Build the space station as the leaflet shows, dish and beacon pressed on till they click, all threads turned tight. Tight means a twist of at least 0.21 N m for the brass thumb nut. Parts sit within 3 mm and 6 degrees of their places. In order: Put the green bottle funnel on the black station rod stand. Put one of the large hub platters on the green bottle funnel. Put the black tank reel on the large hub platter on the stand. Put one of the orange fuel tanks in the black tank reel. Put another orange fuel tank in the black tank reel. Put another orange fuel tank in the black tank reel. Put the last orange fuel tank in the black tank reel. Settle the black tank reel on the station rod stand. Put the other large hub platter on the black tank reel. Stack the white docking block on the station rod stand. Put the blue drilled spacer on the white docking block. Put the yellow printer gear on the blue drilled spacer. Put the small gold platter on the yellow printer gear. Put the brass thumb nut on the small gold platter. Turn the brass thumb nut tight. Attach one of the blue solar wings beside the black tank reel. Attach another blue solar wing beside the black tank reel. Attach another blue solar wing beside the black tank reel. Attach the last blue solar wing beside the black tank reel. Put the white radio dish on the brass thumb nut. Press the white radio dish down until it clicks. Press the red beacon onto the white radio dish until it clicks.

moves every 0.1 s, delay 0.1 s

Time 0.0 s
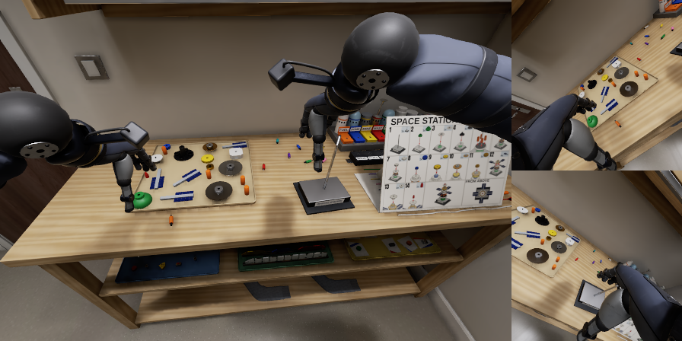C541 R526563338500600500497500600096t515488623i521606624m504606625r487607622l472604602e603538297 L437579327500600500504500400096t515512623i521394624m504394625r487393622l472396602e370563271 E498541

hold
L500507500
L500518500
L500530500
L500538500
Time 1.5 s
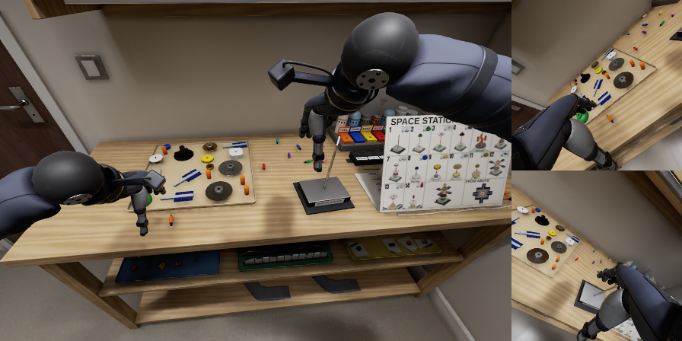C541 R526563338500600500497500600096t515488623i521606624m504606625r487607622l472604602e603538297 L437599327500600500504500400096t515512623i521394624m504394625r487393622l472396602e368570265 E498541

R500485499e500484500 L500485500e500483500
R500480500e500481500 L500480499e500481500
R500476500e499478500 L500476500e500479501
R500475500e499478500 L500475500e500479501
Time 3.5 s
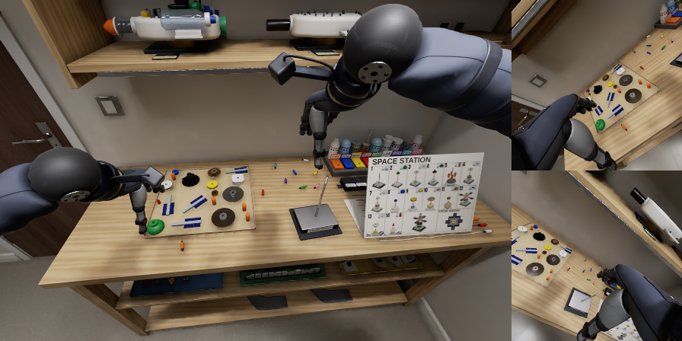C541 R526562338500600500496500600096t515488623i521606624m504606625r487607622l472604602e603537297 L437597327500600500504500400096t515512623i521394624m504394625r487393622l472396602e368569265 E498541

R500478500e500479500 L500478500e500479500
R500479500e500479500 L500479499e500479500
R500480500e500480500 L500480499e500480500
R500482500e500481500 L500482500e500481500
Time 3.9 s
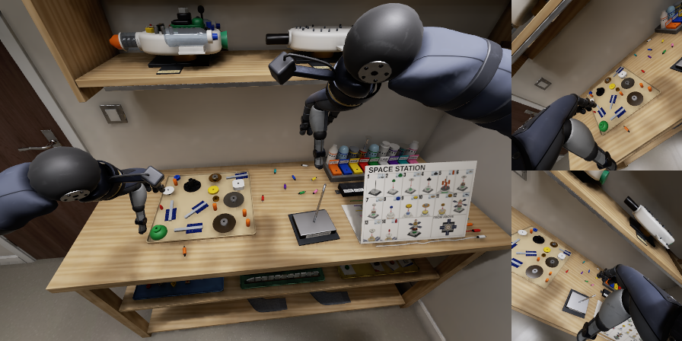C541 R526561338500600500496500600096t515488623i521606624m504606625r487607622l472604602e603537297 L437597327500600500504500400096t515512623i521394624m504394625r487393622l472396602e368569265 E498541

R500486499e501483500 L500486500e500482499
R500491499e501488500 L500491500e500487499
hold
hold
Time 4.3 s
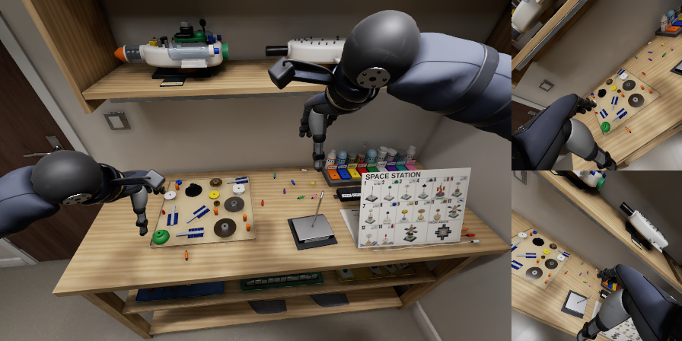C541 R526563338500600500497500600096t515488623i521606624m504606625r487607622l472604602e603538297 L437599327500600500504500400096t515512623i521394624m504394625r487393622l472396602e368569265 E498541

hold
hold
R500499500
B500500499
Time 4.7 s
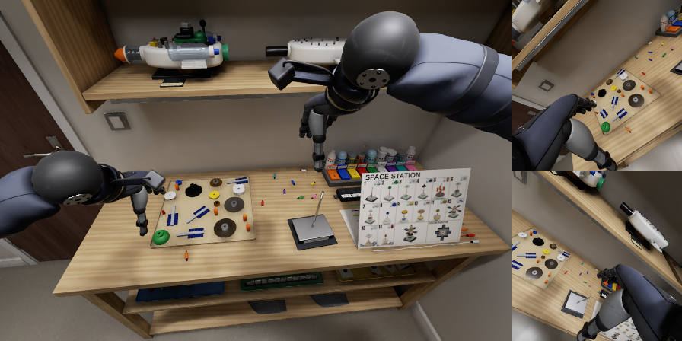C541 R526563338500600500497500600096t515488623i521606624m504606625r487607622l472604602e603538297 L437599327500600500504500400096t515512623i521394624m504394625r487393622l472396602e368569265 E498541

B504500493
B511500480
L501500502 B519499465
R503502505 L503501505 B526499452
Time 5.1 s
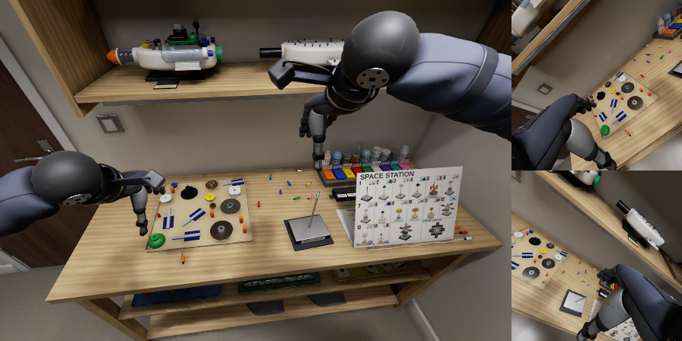C541 R526563339500600500497500600096t515488623i521606624m504606625r487607622l472604602e603538299 L437599328500600500504500400096t515512623i521394624m504394625r487393622l472396602e368569264 E498541

R504502505 B532498443
B537498435
R502500500 B540498429
B541497427
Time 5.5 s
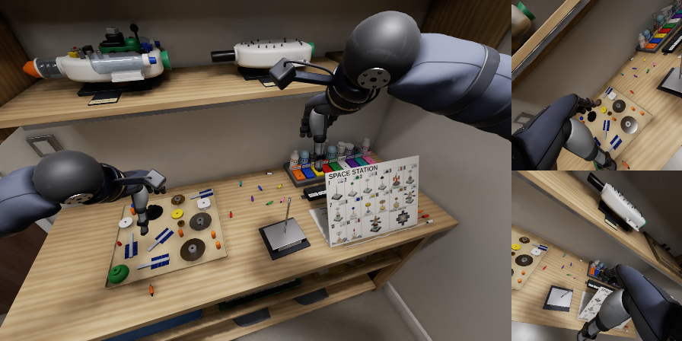C541 R526563338500600500497500600096t515488623i521606624m504606625r487607622l472604602e602538297 L437599327500600500504500400096t515512623i521394624m504394625r487393622l472396602e367569260 E498541

B540497425
L502499500 B539497429
B536498436
B532498444
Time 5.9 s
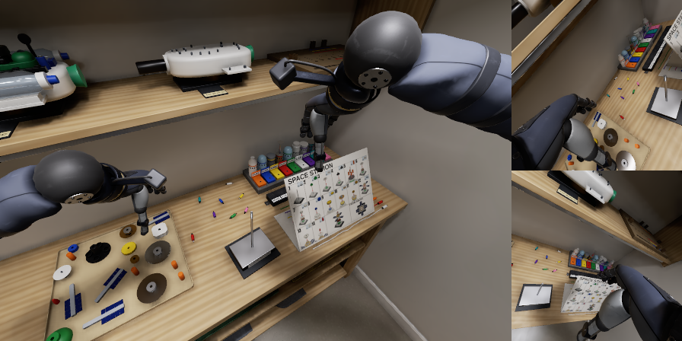C541 R526563338500600500497500600096t515488623i521606624m504606625r487607622l472604602e602538297 L437599327500600500504500400096t515512623i521394624m504394625r487393622l472396602e367569260 E498541

B526498454
L499499496 B519499466
R499498497 B511499481
R498498497 L498499496
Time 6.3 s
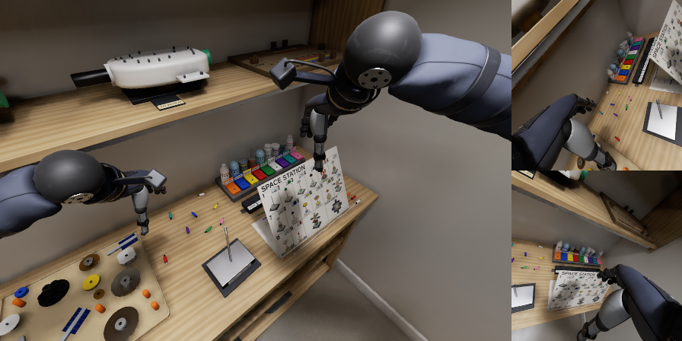C541 R526563338500600500497500600096t515488623i521606624m504606625r487607622l472604602e603538296 L437599327500600499504499400096t515512623i521394624m504394625r487393622l472396602e368569263 E498541

L497499496
R498499497
hold
hold
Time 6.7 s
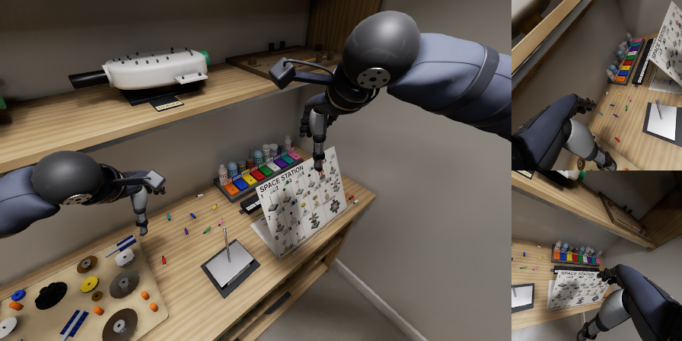C541 R526563338500600500496500600096t515488623i521606624m504606625r487607622l472604602e604538298 L437599327500600500504500400096t515512623i521394624m504394625r487393622l472396602e368569266 E498541

hold
hold
R499499499
hold
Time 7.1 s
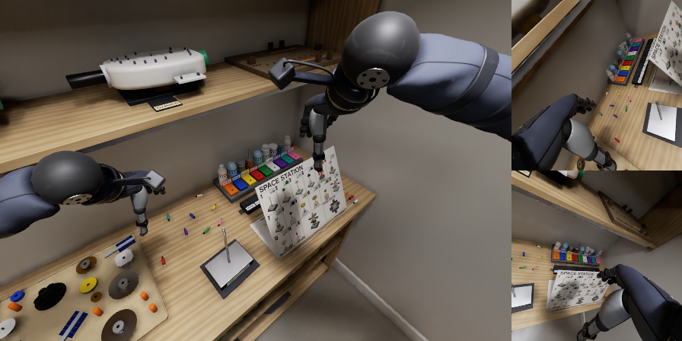C541 R526563338500600500497500600096t515488623i521606624m504606625r487607622l472604602e603538297 L437599327500600500504500400096t515512623i521394624m504394625r487393622l472396602e368569265 E498541

hold
hold
Li499500500m500510500r500504501
Li497500500m500534493r500524499l501512505
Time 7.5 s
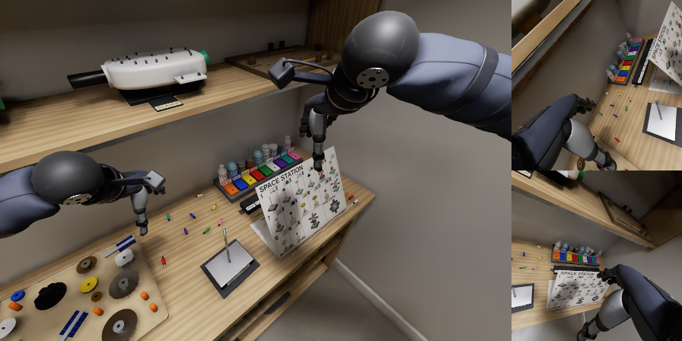C541 R526563338500600500497500600096t515488623i521606624m504606625r487607622l472604602e603537297 L437599327500600500504500400096t515512623i521394624m504394625r487393622l472396602e368569265 E498541

Li495500500m501555471r501558481l504543504
Li495500500m502549457r502560455l507563481
Lm502527461r503538450l506550456
Ll503523457
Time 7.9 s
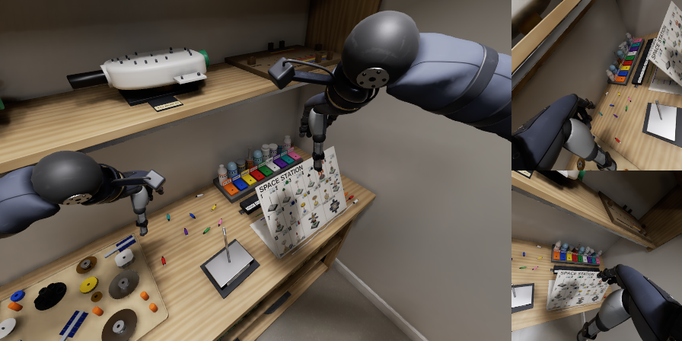C541 R526563338500600500497500600096t515488623i521606624m504606625r487607622l472604602e603537297 L437599327500600500504500400073t515512623i516395624m505453591r489457591l477452597e368569265 E498541

Lm501503492l500502475
Lm500500495l500499494
Lr500500496l500499496
hold
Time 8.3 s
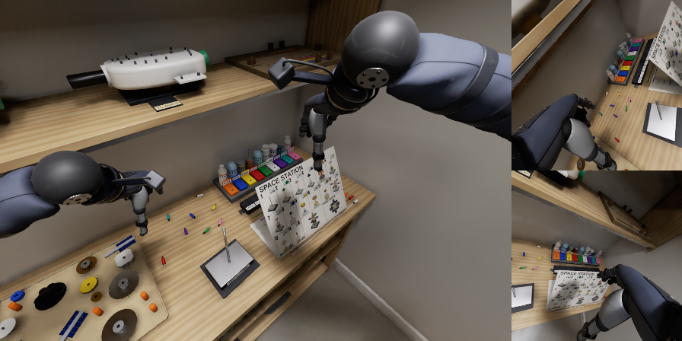C541 R526563338500600500497500600096t515488623i521606624m504606625r487607622l472604602e603537297 L437599327500600500504500400072t515512623i515395624m506457576r490460570l478462562e368569265 E498541

Lr500500498l501500498
Lr500500499
hold
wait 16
Le502510501
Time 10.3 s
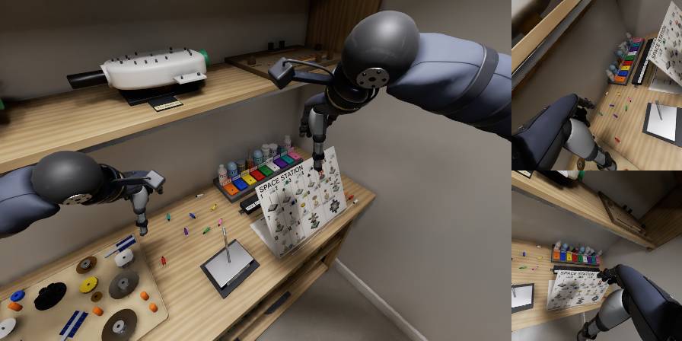C541 R526563338500600500497500600096t515488623i521606624m504606625r487607622l472604602e603537297 L437599327500600500504500400072t515512623i515395624m506456574r490460566l479461559e368569265 E498541

Le505520502
R500500500 Le508526503
Le511529504
Le513531504
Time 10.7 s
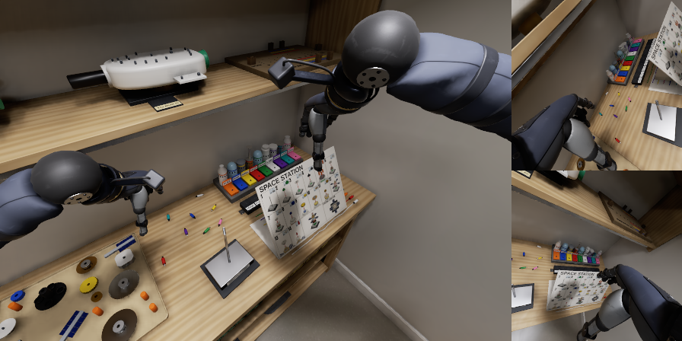C541 R526563338500600500496500600096t515488623i521606624m504606625r487607622l472604602e603537297 L437599327500600500504500400072t515512623i515395624m506456574r490460566l479461559e370576266 E498541

Le516532505
Le518533505
Le521534505
Le524533506
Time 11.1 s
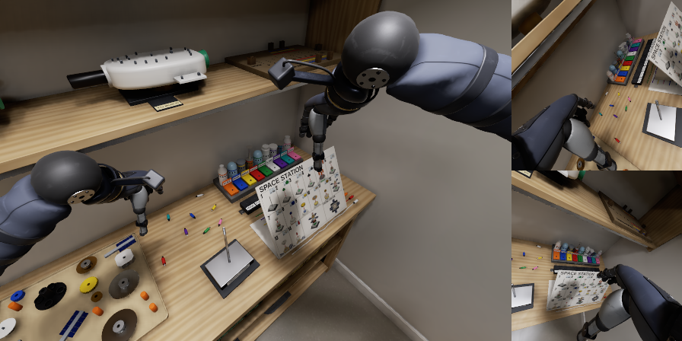C541 R526563338500600500497500600096t515488623i521606624m504606625r487607622l472604602e603538297 L437599327500600500504500400072t515512623i515395624m506456574r490460566l479461559e376590268 E498541

Le524530505
hold
hold
hold
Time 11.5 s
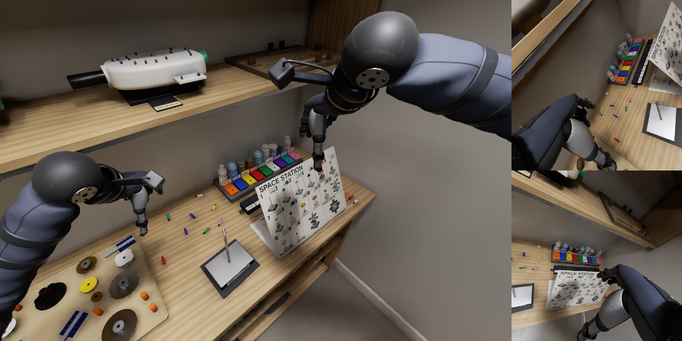C541 R526563338500600500497500600096t515488623i521606624m504606625r487607622l472604602e603538297 L437599327500600500504500400072t515512623i515395624m506456574r490460566l479461559e385602269 E498541

hold
hold
L500500500
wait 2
L490506494500495499500t500497501i500508502e487495486
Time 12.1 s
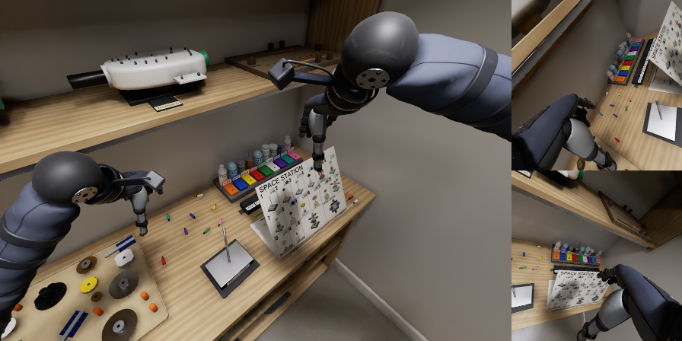C541 R526563338500600500497500600096t515488623i521606624m504606625r487607622l472604602e603538297 L437599327500600500504500400072t515512623i515395624m506456574r490460566l479461559e385601269 E498541

L479513489500490498500t500489502i500517500e471486470
L468519483501486497500t500489501i500516497e463481453
L462523479501484496500t500488500i500512492e471490444
L461524478501483495500t500491497i501512484e479494441
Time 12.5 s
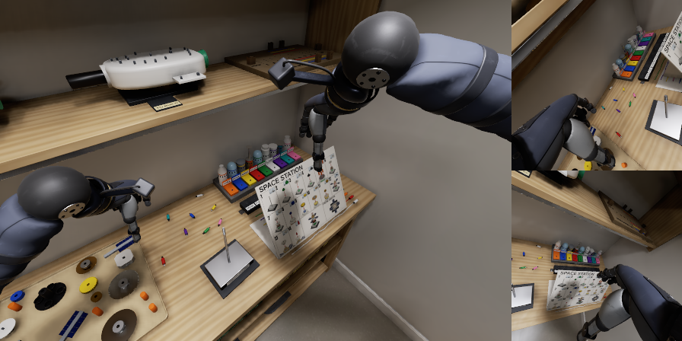C541 R526563338500600500497500600096t515488623i521606624m504606625r487607622l472604602e603538297 L429604323502600500517500401055t515503625i515411624m506456574r490460566l479461559e375596257 E498541

L464523479501483496500t500490491i501511486e483491443
L466522481501484497500t500488483i500503493e490493447
L467522482501485497500t500490485i500502498e504512450
L465523480501484497500t500493495i500503499e515524450
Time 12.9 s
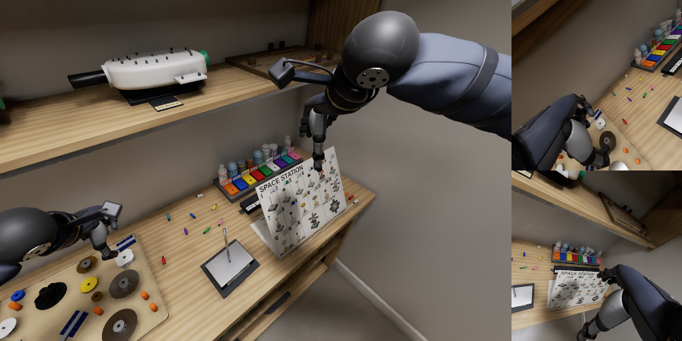C541 R526563338500600500496500600096t515488623i521606624m504606625r487607622l472604602e603538297 L413614314509600504540500408034t516489616i516423608m506456574r490460566l479461559e368593233 E498541

L461525478502482497500t500492506i502513495m500500498r500499498l500499499
L459527476502481497500t500500501i500500499m500501500r500499500l500499500
L459527475502481497500t500495496i500504499m500500499r500500499
L459527476503481497500t500506496i499494502m500500501r500500501l500500501
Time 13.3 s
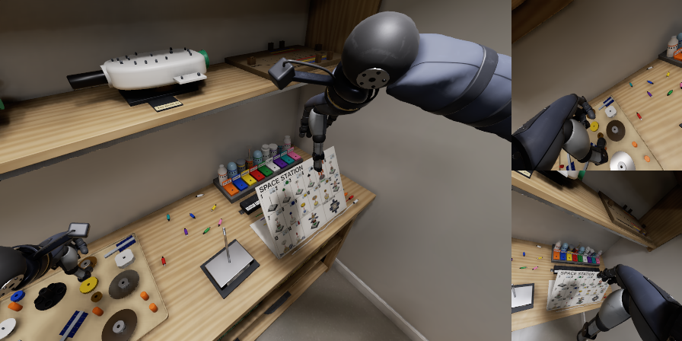C541 R526563338500600500496500600096t515488623i521606624m504606625r487607622l472604602e603538297 L399623307512599509559500419023t516481613i517430606m506456573r490460565l479461559e376603211 E498541

L460528476503481498500t500502496
L461528474503480498500t500501498
L463528473503480498500t501490496i501506498m500500498r500500498l500500499e531510470
L466529471504481498500t500499499i500499500m500501500r499500500l500501500e531508473
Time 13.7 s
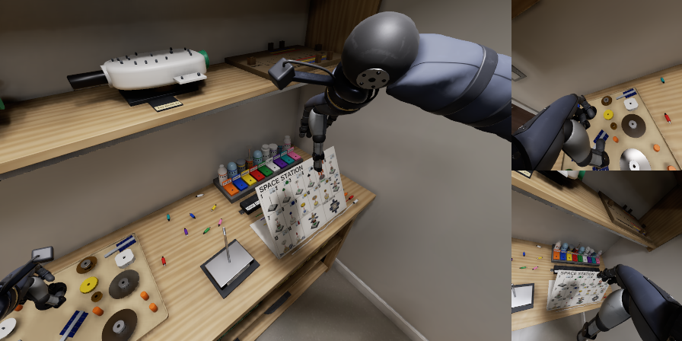C541 R526563338500600500497500600096t515488623i521606624m504606625r487607622l472604602e603538297 L380635295513597518582500442027t516483607i516425608m506456574r490460566l479461560e390610194 E498541

L469530469504481498500m500500501e534509476
L472529468504481499500m500500501r500500501e535510480
L475527469504482499500e533509485
L479527470504483499500l500499500e532509488
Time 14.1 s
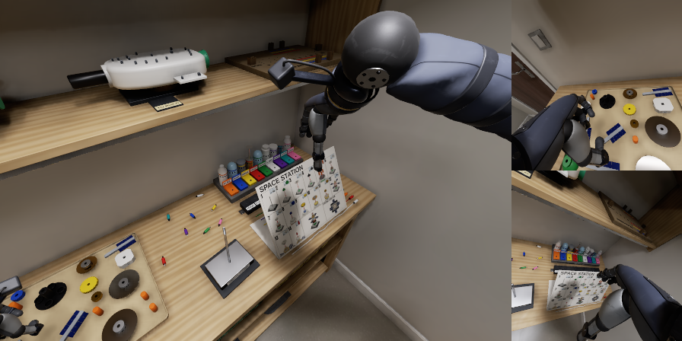C541 R526563338500600500497500600096t515488623i521606624m504606625r487607622l472604602e603538297 L366648283510596527595500468025t516481606i516425607m506457574r490460566l479462560e404613183 E498541

L482526470504483500500e533508491
L484526468503483500500e533508493
L486526467503484500500e529505493
L488527467504484500500e522500490
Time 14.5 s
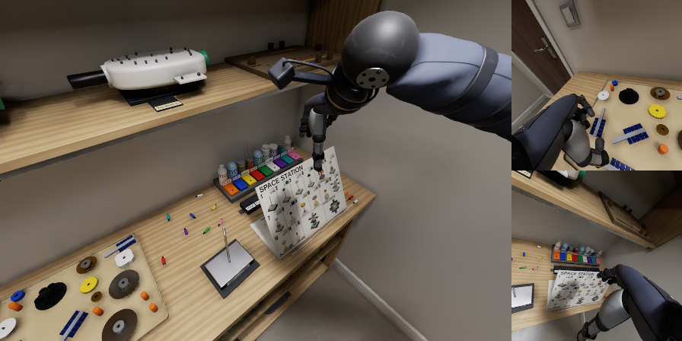C541 R526563338500600500496500600096t515488623i521606624m504606625r487607622l472604602e603538297 L357659269503594534600500493026t516482606i516424607m506456574r490460566l478461560e418617179 E498541

L490527466504484501500e517496489
L491526466504484501500e522500494
L492526466503484501500e527506501
L493524469503485501500
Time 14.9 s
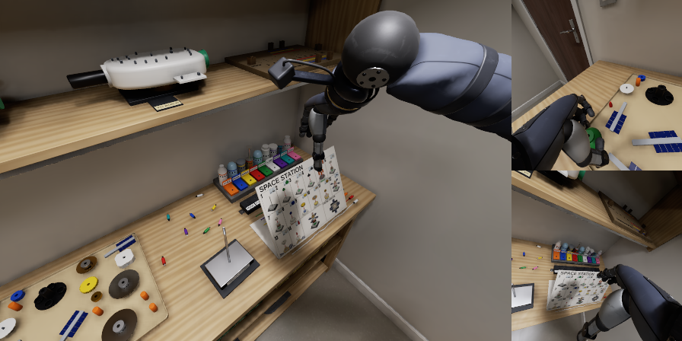C541 R526563338500600500497500600096t515488623i521606624m504606625r487607622l472604602e603537297 L353669257495592539599500514026t516482606i516424607m506456574r490460566l478461560e427616175 E498541

L495520475502488501500
L497514482502492501500
L498507491
L499501498500499500500
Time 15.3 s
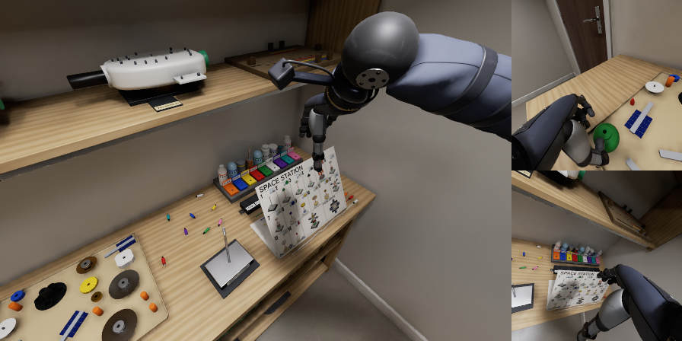C541 R526563338500600500497500600096t515488623i521606624m504606625r487607622l472604602e603538297 L349680244485590541594500534026t516482606i516424607m506456574r490460566l478461560e437619177 E498541

hold
L500500500
hold
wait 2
L499506507
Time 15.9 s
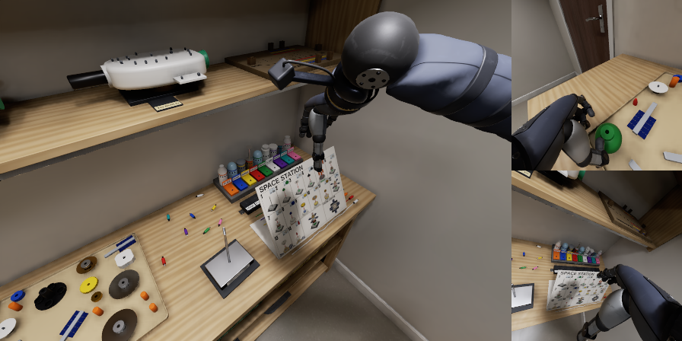C541 R526563338500600500497500600096t515488623i521606624m504606625r487607622l472604602e603538297 L349680243485590541594500535026t516482606i516424607m506456574r490460566l478461560e437620177 E498541

L498513513e491506508
L498517513e486503505
L498518509t501496500i501504500e485500503
L499517504i501505500e487499501
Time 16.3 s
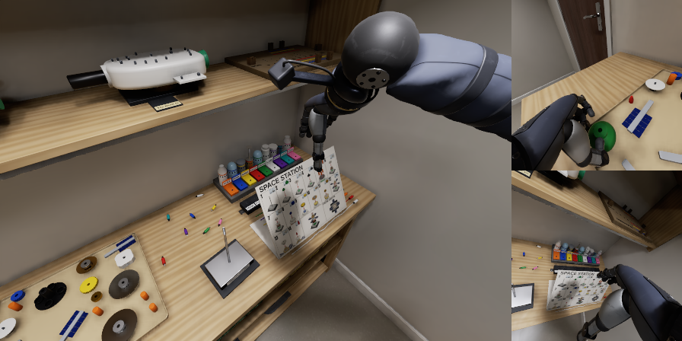C541 R526563338500600500497500600096t515488623i521606624m504606625r487607622l472604602e603538297 L349684247485590541594500535026t516482606i516424607m506456574r490460566l478461560e434621179 E498541

L500514501t501496500e489498499
L500508500i500505500e493498499
Li500505500
Lt499498500
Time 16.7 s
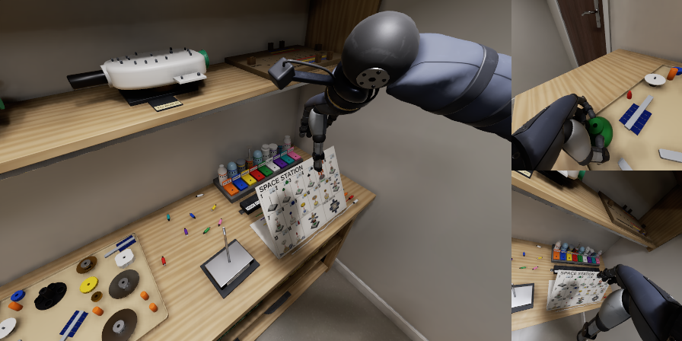C541 R526563338500600500497500600096t515488623i521606624m504606625r487607622l472604602e603538298 L348689249484590541594500534020t518478606i517429607m506456573r490460566l478461560e429621180 E498541

Lt499496500i500505500
Lt499495500i500505500
hold
L501505499
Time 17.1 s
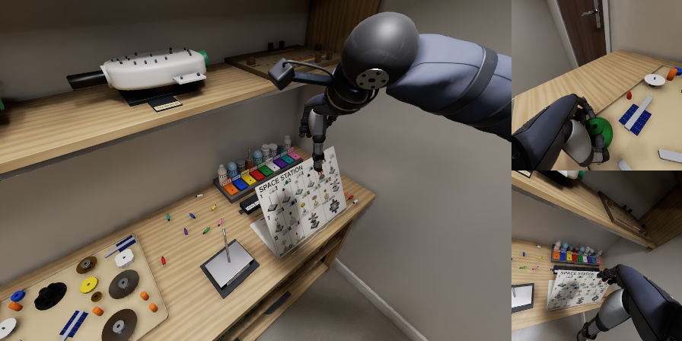C541 R526563338500600500497500600096t515488623i521606624m504606625r487607622l472604602e603538297 L348689249484590541594500534019t518478606i517431608m506457574r490460566l478461560e429620179 E498541

Lt500495500i501505500
L501504499i500505500
L501497499t499500500e494494494
L501488499t499501500e487487487
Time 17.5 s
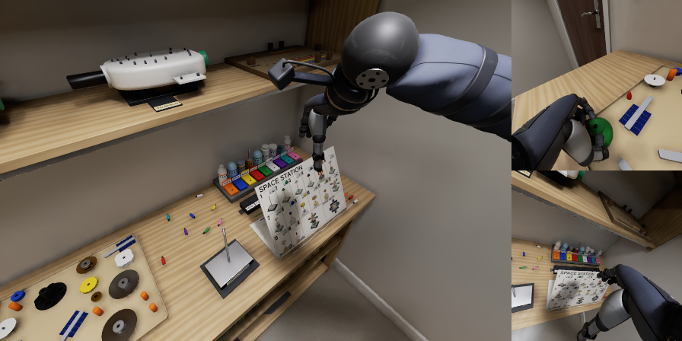C541 R526563338500600500497500600096t515488623i521606624m504606625r487607622l472604602e603538297 L348689248484590541594500535015t518475607i517434608m506457574r490460566l478461560e428620179 E498541

L505478501500504500500t499498499i500500499e489482483
L514473501500508500500t500495499i500502499m500500499r500500498l501500499e496479479
L528473502500516500500t501492498i501504498m500500497r500500497l501500497e499472473
L539474503500523500500i501506497e499464469
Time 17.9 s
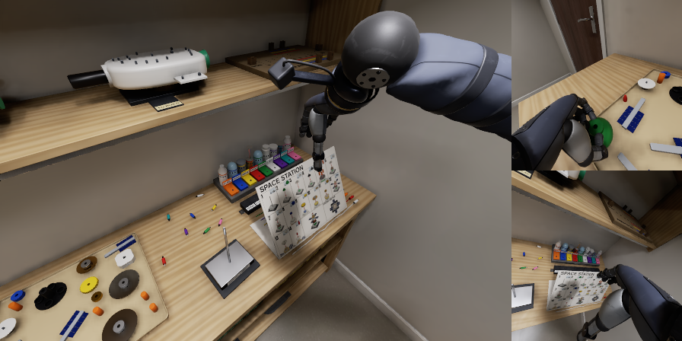C541 R526563338500600500497500600096t515488623i521606624m504606625r487607622l472604602e604537297 L353680249488590542596500527013t517474606i517435608m506456573r490460565l479461559e426613172 E498541

L545475504500526500500t500494498i501507497m500500497r500500497l501500497e497458469
L546475505501526500500t500494498m500500497r500500497l501500498e493456473
L545476507501527499500m500500497r500500497l500500498e501465480
L544477510500527499500m500500497r500500497l500500498e519483487
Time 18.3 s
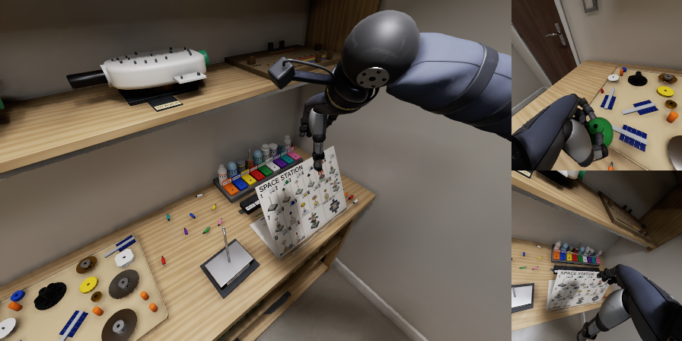C541 R526563338500600500497500600096t515488623i521606624m504606625r487607622l472604602e603537297 L372669251504590543599500489013t518473607i517435608m506456569r490460562l479461556e424596160 E498541

L542477515500528500500e526496493
L543476520501529500500m500500497r500499497l500499498e518500497
L542477525501529500500e500499500
L540479528500529500500m500500497l500499498e481498502
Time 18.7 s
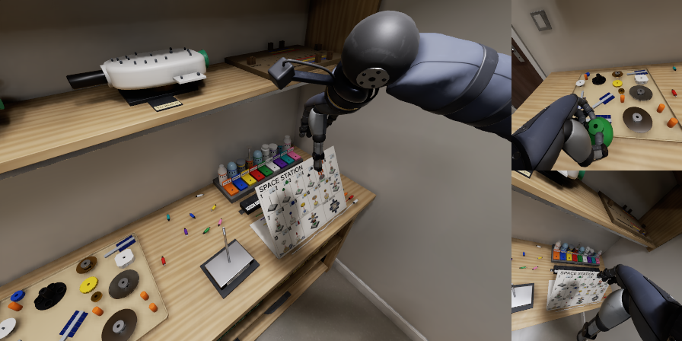C541 R526563338500600500497500600096t515488623i521606624m504606625r487607622l472604602e603537297 L392659258522590538586500450013t518473607i517435608m506456566r491460558l479460553e432593156 E498541

L538481531500529500500m500499498r499499498l500499498e466501507
L536482534500528500500e464511514
L535482537500527500500e468524523
L535482539500527499500m500499499r500498499e465530533
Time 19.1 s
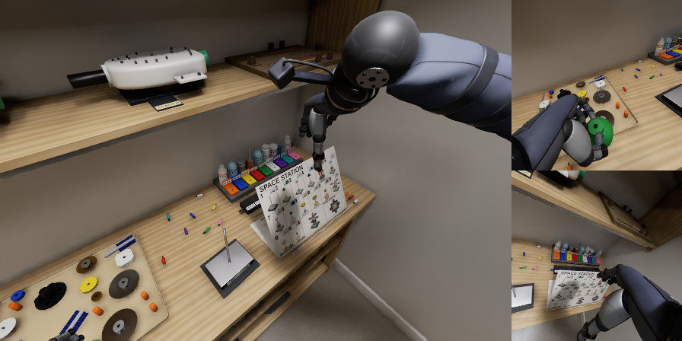C541 R526563338500600500497500600096t515488623i521606624m504606625r487607622l472604602e604538297 L409650271535590526558500419013t518473607i517435608m506455564r490459556l478459551e422595159 E498541

L535483540500528499500e452527541
L534483541500528500500e442520551
L533484541500527500500e441515560
L533484541500526499500
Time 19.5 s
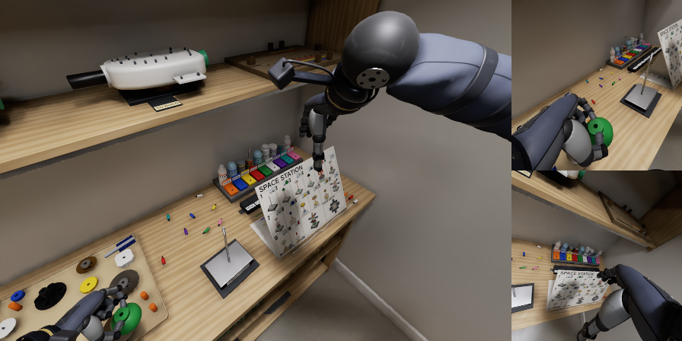C541 R526563338500600500497500600096t515488623i521606624m504606625r487607622l472604602e603538297 L424643288542590509521500402013t518473607i517435608m506455563r490457556l478459551e403606176 E498541

L534484541500526499500
L534483541500526500500
L533484540501525500500e477504581
L532484539501523500500e495510576
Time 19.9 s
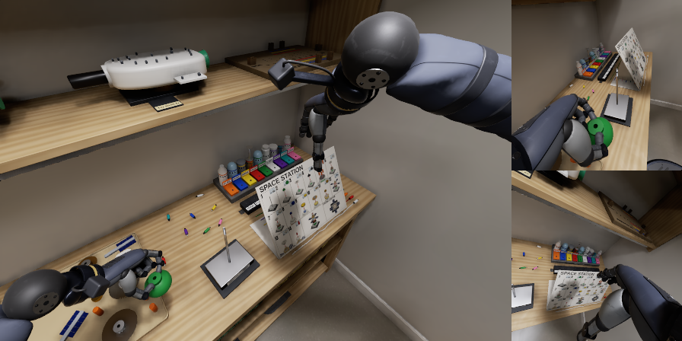C541 R526563338500600500497500600096t515488623i521606624m504606625r487607622l472604602e603538297 L439636304542590492481500402013t518473607i517435608m506455563r490457556l478459551e382609209 E498541

L532485537500522499500e509514572
L532486535500521499500e517513569
L531488532500519499500
L528490529501516500500
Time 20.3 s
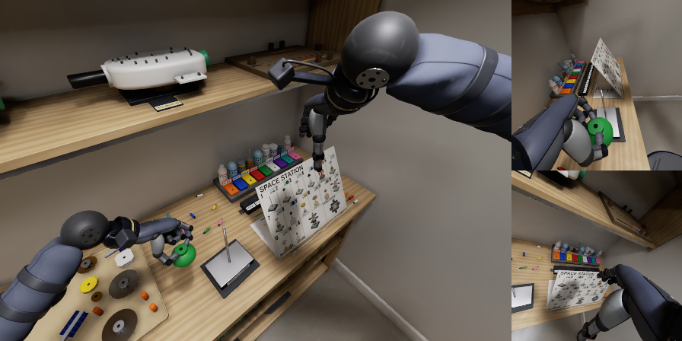C541 R526563338500600500497500600096t515488623i521606624m504606625r487607622l472604602e603537297 L452630319538590478450500413013t518473607i517435608m506455563r490457556l478459551e383614240 E498541

L525493524501512500500
L521495518500508499500
L514497511500504499500t500496498i501506498
Lt500498499i501504499m500501501r500500501
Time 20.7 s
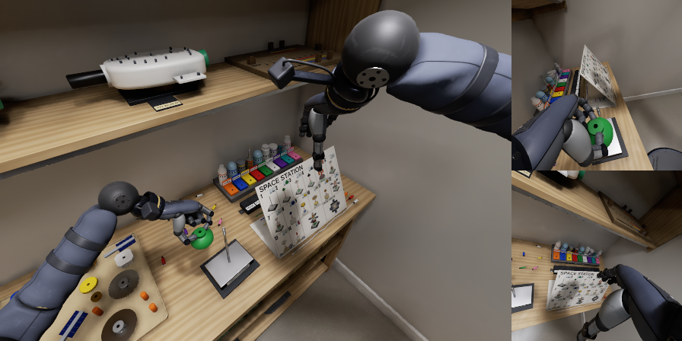C541 R526563338500600500497500600096t515488623i521606624m504606625r487607622l472604602e603537297 L461628328534590472437500422013t518473607i517435608m506455563r490457556l478459551e391615259 E498541

L500500500501500500500m500501502r500501502l500500501
Lm500501503l501500502
Lr500501502l501501502
Lm500500502
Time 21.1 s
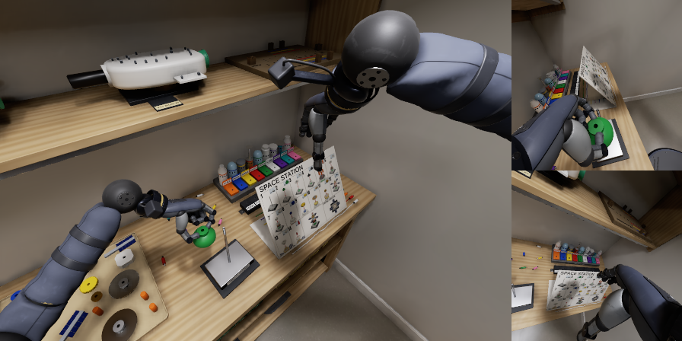C541 R526563338500600500496500600096t515488623i521606624m504606625r487607622l472604602e603537297 L462627329534590472436501423013t518473607i518434608m506456565r490458558l478459552e393615261 E498541

hold
hold
L508499505
L516499511
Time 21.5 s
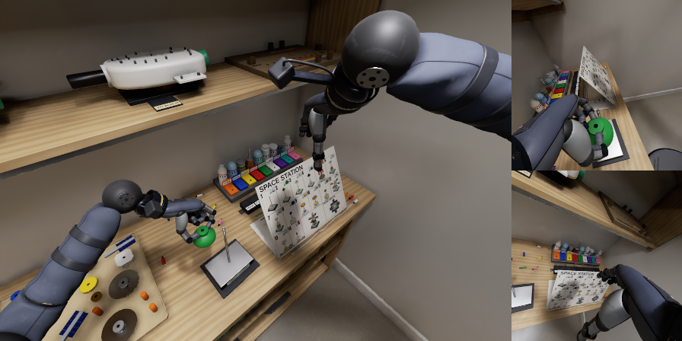C541 R526563338500600500497500600096t515488623i521606624m504606625r487607622l472604602e603537297 L463627329534590472436500423013t518473607i518434608m506456566r490458559l479460553e393615261 E498541

L521499514501500501500
L522499515
L520499514
L516499511501500500500
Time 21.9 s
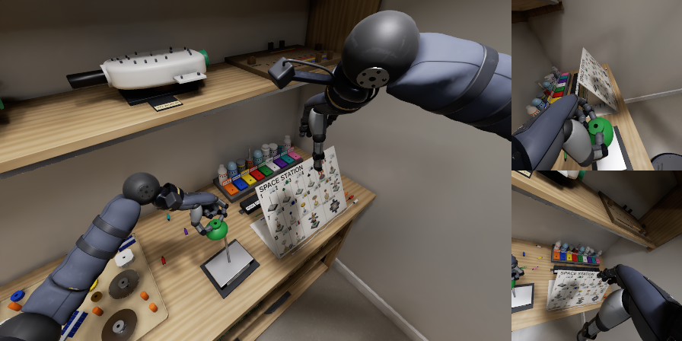C541 R526563338500600500497500600096t515488623i521606624m504606625r487607622l472604602e603537297 L471627335533590473436500423013t518473607i518434608m506456566r490458559l479460553e399616268 E498541

L509499505
L503501501
L500504500
L499505500
